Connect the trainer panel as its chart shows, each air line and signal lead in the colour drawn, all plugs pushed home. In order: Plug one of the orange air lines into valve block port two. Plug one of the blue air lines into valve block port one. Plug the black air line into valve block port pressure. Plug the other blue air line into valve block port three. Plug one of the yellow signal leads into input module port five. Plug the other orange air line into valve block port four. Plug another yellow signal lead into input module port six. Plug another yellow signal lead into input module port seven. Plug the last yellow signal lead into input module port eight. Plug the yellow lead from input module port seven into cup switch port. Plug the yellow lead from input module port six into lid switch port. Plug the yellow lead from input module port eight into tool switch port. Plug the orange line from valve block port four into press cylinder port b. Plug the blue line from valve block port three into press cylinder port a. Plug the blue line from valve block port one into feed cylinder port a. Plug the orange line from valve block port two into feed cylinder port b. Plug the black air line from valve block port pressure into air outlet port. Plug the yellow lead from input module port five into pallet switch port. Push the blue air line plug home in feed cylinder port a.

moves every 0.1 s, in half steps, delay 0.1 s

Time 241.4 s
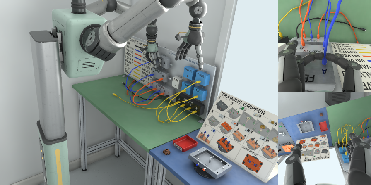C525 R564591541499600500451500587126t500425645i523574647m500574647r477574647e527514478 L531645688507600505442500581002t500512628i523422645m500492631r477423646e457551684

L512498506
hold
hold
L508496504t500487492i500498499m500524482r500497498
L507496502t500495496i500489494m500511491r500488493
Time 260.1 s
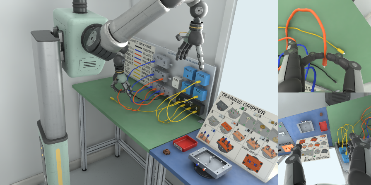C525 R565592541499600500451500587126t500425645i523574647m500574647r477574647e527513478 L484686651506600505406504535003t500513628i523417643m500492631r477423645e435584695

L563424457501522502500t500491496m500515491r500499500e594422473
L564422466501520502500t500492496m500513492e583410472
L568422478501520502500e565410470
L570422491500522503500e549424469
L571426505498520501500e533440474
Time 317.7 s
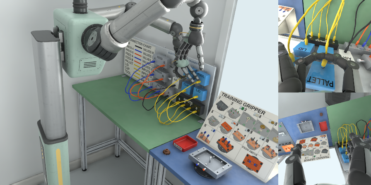C525 R565592541499600500451500587126t500425645i523574647m500574647r477574647e527513478 L576645621521598502435512575000t500509628i523396628m500497630r477397629e492553641

L504500505500502500500
L504494505
L505492506500504500500
L506494508500506500500
L506496508
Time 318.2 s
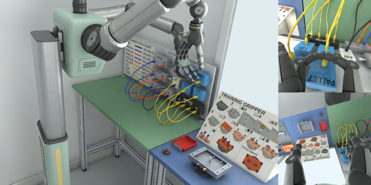C525 R565592541499600500451500587126t500425645i523574647m500574647r477574647e527513478 L577645621520598501437512577000t500509628i523396628m500497630r477397629e492553639

hold
hold
L504496509502506499500
L505496511502512499500
L509494513
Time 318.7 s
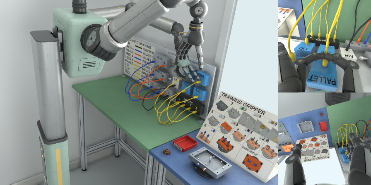C525 R565592541499600500451500587126t500425645i523574647m500574647r477574647e527513478 L577645621520598500441512580000t500509628i523396628m500497630r477397629e492553639

L513494515499504498500
hold
hold
L513498518
L513500518
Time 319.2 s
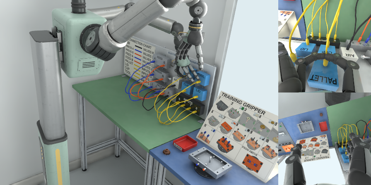C525 R564591541499600500451500587126t500425645i523574647m500574647r477574647e527513478 L577645621520598499442512581000t500509628i523396628m500497630r477397629e492554639

hold
hold
hold
L508498514
L503500510
hold
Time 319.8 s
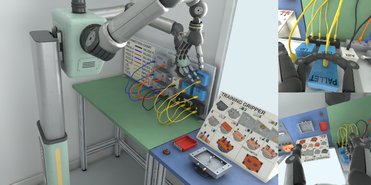C525 R565592541499600500451500587126t500425645i523574647m500574647r477574647e527513478 L577645621520598500442512581000t500509628i523396628m500497630r477397629e492554640

L504500509500500500500
L507498512
L511496515
L512496516
L512494516
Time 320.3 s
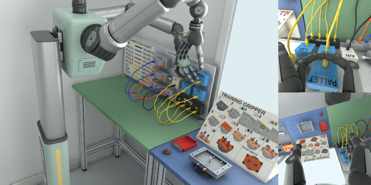C525 R565591541499600500451500587126t500425645i523574647m500574647r477574647e527513478 L577645622520598500442512581000t500509628i523396628m500497630r477397629e493554639

hold
hold
hold
hold
L507492512
L503490510
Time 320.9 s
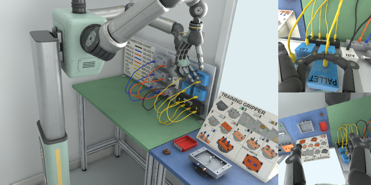C525 R565591541499600500451500587126t500425645i523574647m500574647r477574647e527513478 L577645622520598500442512580000t500509628i523396628m500497630r477397629e492554639

L503490510
L504488509
L507488512
L509490513
L507494512
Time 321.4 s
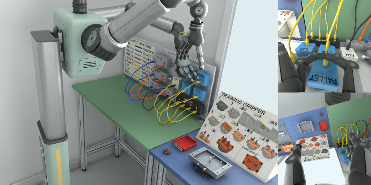C525 R565591541499600500451500587126t500425645i523574647m500574647r477574647e527513478 L577645622520598500442512581000t500509628i523396628m500497630r477397629e492554639

L504500509
L504502509
L505502511
L507502512
L511498515
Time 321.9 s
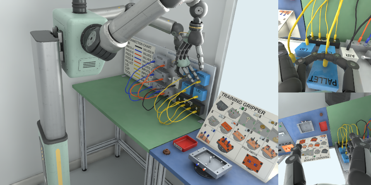C525 R565592541499600500451500587126t500425645i523574647m500574647r477574647e527513478 L577646622520598500442512580000t500509628i523396628m500497630r477397629e492554639

L512496516
L511494515
hold
hold
hold
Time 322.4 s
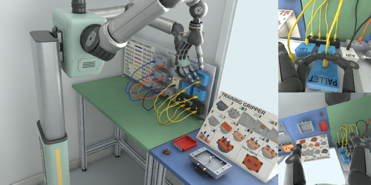C525 R565592541499600500451500587126t500425645i523574647m500574647r477574647e527513478 L578645622520598500442512580000t500509628i523396628m500497630r477397629e493554639

hold
L507496512t500502501i500501500m500493501r500501500
L504496509t500506501m500487500
L502498506t500511502i500499499m500483500r500499499
L498498504t500511502m500485500r500496496
L492500499t500509501m500496501r500496496
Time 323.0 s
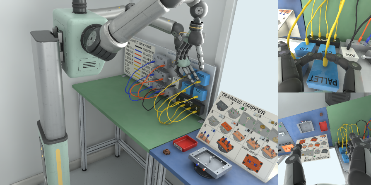C525 R565592541499600500451500587126t500425645i523574647m500574647r477574647e527513478 L578645622521598500442512580017t500517629i523399631m500482630r477400631e492554640

L487500492t500503500m500502501
Lt500499499i500498498r500498498
Lt500497500m500503500
hold
hold
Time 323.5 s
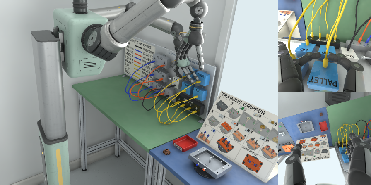C525 R565592541499600500451500587126t500425645i523574647m500574647r477574647e527513477 L577645621521598500442512581016t500518629i523399630m500484631r477400632e492553641

hold
hold
hold
L494500502r500497497
hold
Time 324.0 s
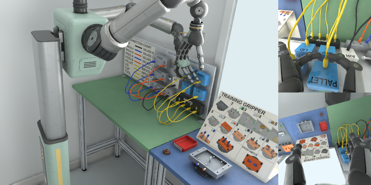C525 R565592541499600500451500587126t500425645i523574647m500574647r477574647e527513478 L577646621521598500442512581015t500517629i523399630m500484631r477400631e492554641

Lr500496496
hold
Lr500496496
L496498501t500497500i500499499m500504500r500498498
Lt500495500m500505500
Lm500505500
Lt500496500m500505500
Lt500496500m500505500
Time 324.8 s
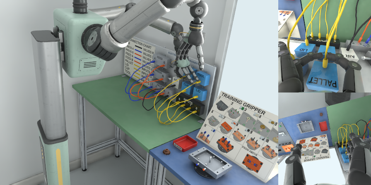C525 R565592541499600500451500587126t500425645i523574647m500574647r477574647e527513478 L577646621520598500442512581006t500513629i523399631m500489631r477399631e492554641

Lt500496500m500505500
Lt500495499m500505500
Lt500495499m500506499
Lt500500499m500504499
Lt500493495i500499499m500511493r500499499
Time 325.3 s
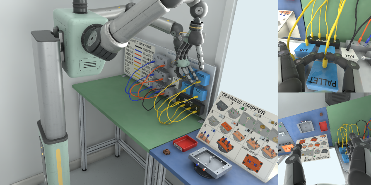C525 R565592541499600500451500587126t500425645i523574647m500574647r477574647e527513478 L577646621520598500442512581001t500511631i523399631m500493632r477400631e492554641

Lt500486490i500502502m500520485r500502502
Lt500482486i500505504m500525478r500505504
Li500507506m500524480r500507506
Lt500485490i500507506m500521484r500508506
Lt500487491i500507505m500520485r500506505
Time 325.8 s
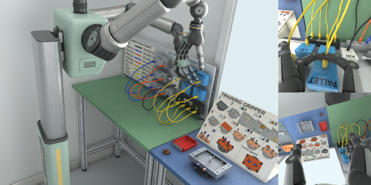C525 R565592541499600500451500587126t500425645i523574647m500574647r477574647e527513478 L577646621521598499442513581000t500509628i523407637m500496629r477402633e492554641

Lt500486491r500506505
Lr500506505
Lr500508506
Lt500485490m500522484r500509506
Lt500485489m500523482
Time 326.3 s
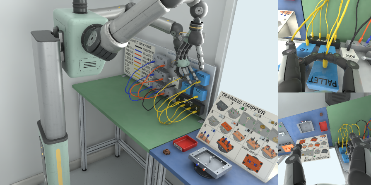C525 R565592541499600500451500587126t500425645i523574647m500574647r477574647e527513478 L577646621521598499442513581000t500509628i523414642m500496629r477405635e492554641

hold
Lt500484489i500494496r500497497
Lr500491493
Li500494496r500490492
Li500494496r500490491
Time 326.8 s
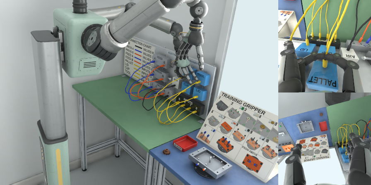C525 R565592541499600500451500587126t500425645i523574647m500574647r477574647e527513478 L577646622521598499442513581000t500509628i523410639m500496629r477401632e492554641

Li500494496
Li500494495r500497497
Li500494495r500501500
Li500493494r500502502
Li500493494r500501501
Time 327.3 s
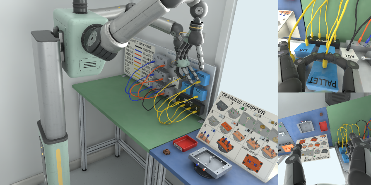C525 R565592541499600500451500587126t500425645i523574647m500574647r477574647e527513478 L577646622520598500442512580000t500509628i523401633m500496629r477396628e492554641

hold
hold
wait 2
L497496500
hold
hold
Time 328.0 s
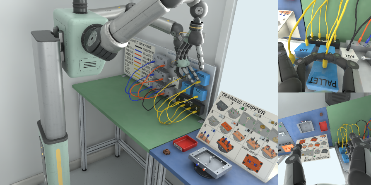C525 R565592541499600500451500587126t500425645i523574647m500574647r477574647e527513478 L577646621520598500442512580000t500509628i523397629m500496629r477396628e492554641

hold
L500496503
L503492508
L507492510
L511492512
L509494513
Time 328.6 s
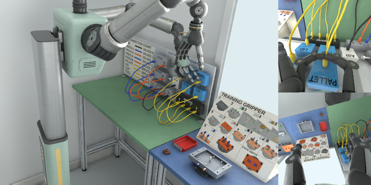C525 R565591541499600500451500587126t500425645i523574647m500574647r477574647e527513478 L577645622520598500442512581000t500509628i523397629m500496629r477396628e492554639

L511494515
L511496515
hold
L511496515
hold
hold
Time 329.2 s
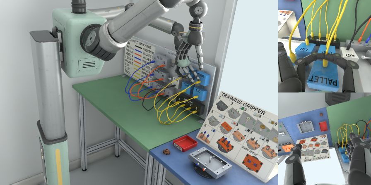C525 R565591541499600500451500587126t500425645i523574647m500574647r477574647e527513478 L577645622520598500442512581000t500509628i523397629m500496629r477396628e493555639

L508494514
L505490514
L502490513
L502492513
L502494513
L502496513
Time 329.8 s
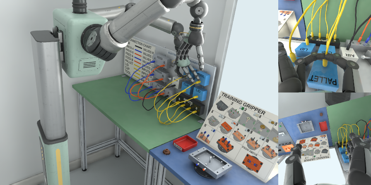C525 R565592541499600500451500587126t500425645i523574647m500574647r477574647e527513478 L577645622520598500442512581000t500509629i523397629m500496629r477396628e492554640

L505494514
L505492514
hold
hold
L502494513
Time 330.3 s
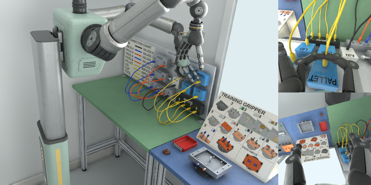C525 R565592541499600500451500587126t500425645i523574647m500574647r477574647e527513478 L577645622520598500442512581000t500509629i523397629m500496629r477396628e492554640

L501496512
L501498512
L503498510
L505498514
L508496514
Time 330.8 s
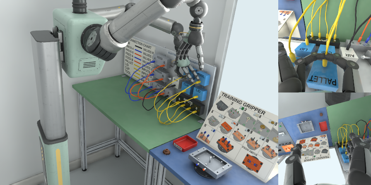C525 R565592541499600500451500587126t500425645i523574647m500574647r477574647e527513478 L577645622520598500442512581000t500509629i523397629m500497629r477396628e492554640

L504490512
L500486510
L503486510
L504486512
L508488514
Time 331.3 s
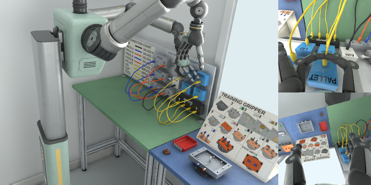C525 R565592541499600500451500587126t500425645i523574647m500574647r477574647e527513478 L577644622520598499442512581000t500509629i523397629m500497629r477396628e492553640

L509490516
L509494516
L509496516
hold
hold
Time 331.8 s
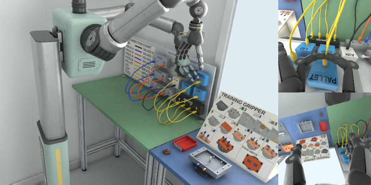C525 R565591541499600500451500587126t500425645i523574647m500574647r477574647e527513478 L577644622520598499442512581000t500509629i523397629m500497629r477396628e492554640

hold
hold
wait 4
L507496512t500502500i500501500m500493502r500501501e501494492
L504496509t500506500m500488502
L500496507t500510500m500483501
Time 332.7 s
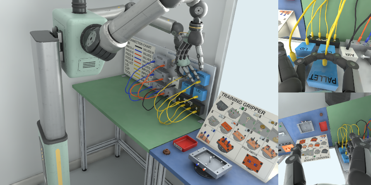C525 R565592541499600500451500587126t500425645i523574647m500574647r477574647e527513478 L577644622521598500442512581002t500511630i523398629m500491631r477397629e492553639

L497498502t500510500m500486500
L488500494t500507499i500500501m500496500
L484498492t500501499m500502500
Lt500498500i500500501
Lm500503500
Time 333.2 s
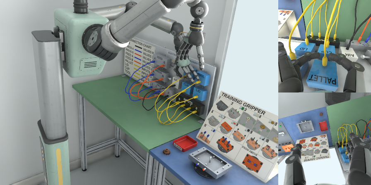C525 R565592541499600500451500587126t500425645i523574647m500574647r477574647e527513477 L577645622521598500442512581018t500519628i523397629m500483631r477397629e491552641

hold
Li500499499
hold
hold
Lt500497500m500504500
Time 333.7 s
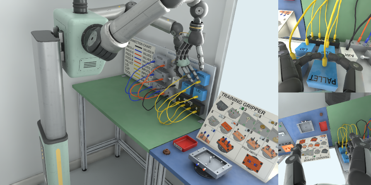C525 R565592541499600500451500587126t500425645i523574647m500574647r477574647e527514478 L577645622520598500442512581015t500517629i523399630m500484631r477397629e491552641

Lt500495500m500505500
Lm500505500
Lt500496500m500505500
Lt500496500m500505500
Lt500496500m500505500
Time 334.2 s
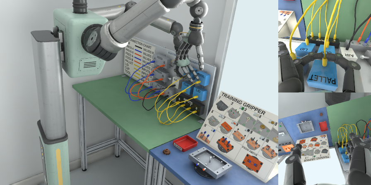C525 R565592541499600500451500587126t500425645i523574647m500574647r477574647e527513478 L577645622520598500442512581003t500512630i523399630m500491631r477397629e491552641

Lt500496500m500505500
Lt500495499m500506499
Lt500495499m500506499
Lt500496497i500499499m500507496r500501501
Lt500489492i500502501m500516488r500505504
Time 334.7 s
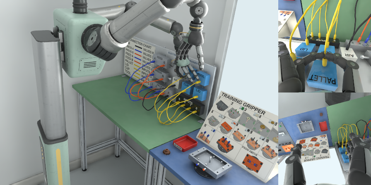C525 R565592541499600500451500587126t500425645i523574647m500574647r477574647e527513478 L577644622520598500442512581000t500510631i523399631m500493632r477397629e491552641

Lt500484487i500505504m500524480r500506505
Lt500483486i500507505m500526479r500506505
Lt500485489i500505504m500522483r500506505
Lt500488492i500504503m500517489r500506505
Lt500492495i500503502m500512493r500507505
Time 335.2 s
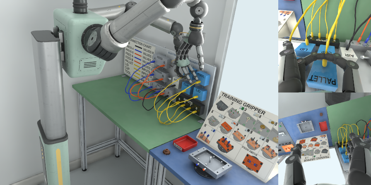C525 R565592541499600500451500587126t500425645i523574647m500574647r477574647e527513478 L577645622520598500442512581000t500509629i523410639m500496630r477405636e491552641

Lr500507505
hold
Lt500491494r500505503
Lm500513492
Lt500490493m500513491
Lm500514491r500504502
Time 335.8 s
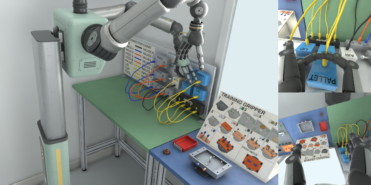C525 R565592541499600500451500587126t500425645i523574647m500574647r477574647e527514478 L577645622521598500442513580000t500509630i523412641m500496630r477412640e491552641

Lr500505503
Lt500501500i500493495m500501500r500489492
Lt500499500i500492494r500485489
Lt500499500i500492494
Li500491493m500502499r500487488
Li500491492r500494494
Lr500498498
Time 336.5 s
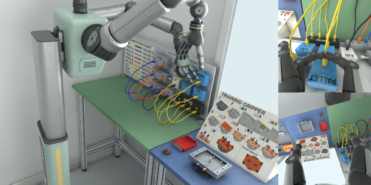C525 R565592541499600500451500587126t500425645i523574647m500574647r477574647e527513478 L577645622520598500442512581000t500511631i523399631m500494632r477395626e491552641

Li500496496r500501501
Li500495495r500502502
hold
hold
L501500504
L503502508
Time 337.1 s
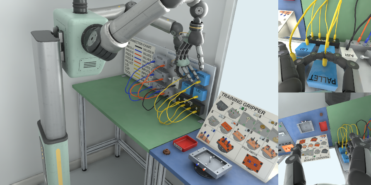C525 R565592541499600500451500587126t500425645i523574647m500574647r477574647e527513478 L577645622520598500442512581000t500511631i523398630m500494632r477396628e492552640

L507500510
L509498513
L509498513
L509498513
hold
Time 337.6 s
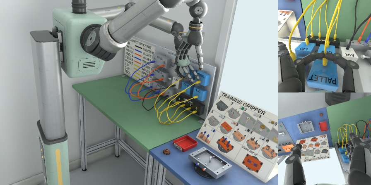C525 R565591541499600500451500587126t500425645i523574647m500574647r477574647e527513478 L577645622520598500442512581000t500511631i523398629m500493632r477396628e492553639

L508502514
Lt500498499
hold
hold
L503500510
L500502510
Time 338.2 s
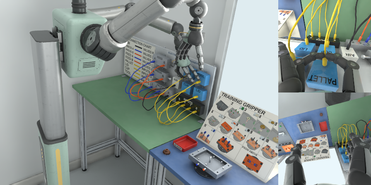C525 R565592541499600500451500587126t500425645i523574647m500574647r477574647e527513478 L577645622520598500442512581000t500511631i523398629m500493632r477396628e492554639

L501502512
L502502513
L505502514
L509502516
L509500516
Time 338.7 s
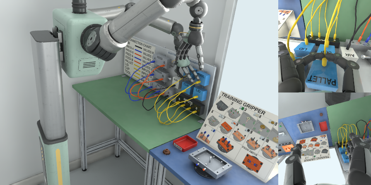C525 R565591541499600500451500587126t500425645i523574647m500574647r477574647e527513478 L578645623520598500442512581001t500511631i523398629m500493632r477396628e492554639

L509498516
L509498516
hold
hold
hold
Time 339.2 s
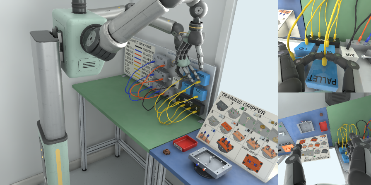C525 R565592541499600500451500587126t500425645i523574647m500574647r477574647e527513478 L578645624520598500442512581005t500512631i523398629m500490634r477396628e492554639

hold
hold
hold
L500494507
L500492507
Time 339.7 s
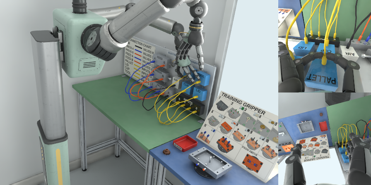C525 R565592541499600500451500587126t500425645i523574647m500574647r477574647e527513478 L578645624520598500442512581005t500513632i523398629m500490634r477396628e492554639

L503492508
L504492509
L507492512
L509496513
L505502511
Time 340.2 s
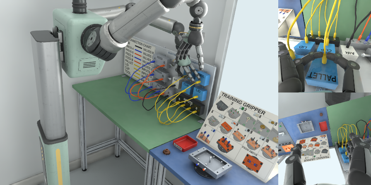C525 R565591541499600500451500587126t500425645i523574647m500574647r477574647e527513478 L579644624520598500442512581006t500513632i523398629m500489634r477396628e493554638

L501506509
L500508507
L501506509
L505504511
L508502511
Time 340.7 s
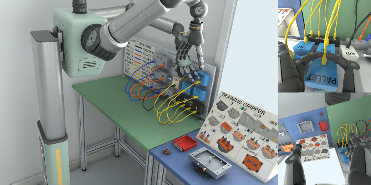C525 R565591541499600500451500587126t500425645i523574647m500574647r477574647e527513478 L579646624520598500442512581006t500513631i523398629m500489634r477396628e493555638

L509500513
L509498513
hold
hold
hold
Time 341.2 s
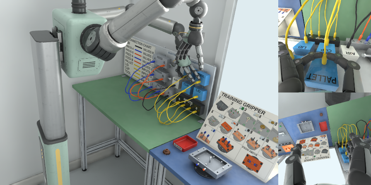C525 R565592541499600500451500587126t500425645i523574647m500574647r477574647e527513478 L579645624520598500442512581006t500513631i523398629m500489634r477396628e493555638

hold
L504498509t500498499i500498498m500504498
L502498506t500500499i500499500m500501500
L498500504t500501500m500499500
L494500499
L488498494t500501500m500500499
L484498492t500501500m500499499
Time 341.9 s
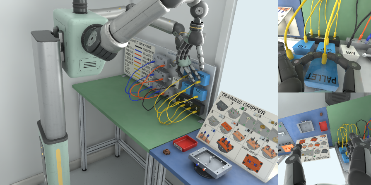C525 R566592541499600500451500587126t500425645i523574647m500574647r477574647e527513478 L580646624521598500442512581010t500515631i523398629m500487634r477396628e492554639

Lt500505500m500495499
Lt500505498i500501501m500495498
L494498499t500502498i500500501m500497498r500501501
Lm500500498
Lt500496499m500504499r500501501
